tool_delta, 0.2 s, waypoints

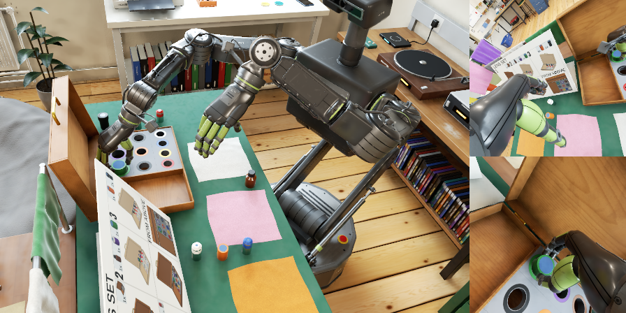R -276 805 779, 3 100 -1, -84 2 -54, 35, tips 15 21 124, 24 70 126, 6 71 125, -10 43 56, -22 42 51. L 8 588 676, 0 100 0, 76 0 65, 96, tips 15 12 123, 21 -106 124, 4 -106 125, -13 -107 122, -28 -104 102. Base. Camera 1635, 5 69 72, 100 -8 0

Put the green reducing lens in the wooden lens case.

R500500503500500500485t501514497i499493499m500493497r500500500l501499500 L500500500
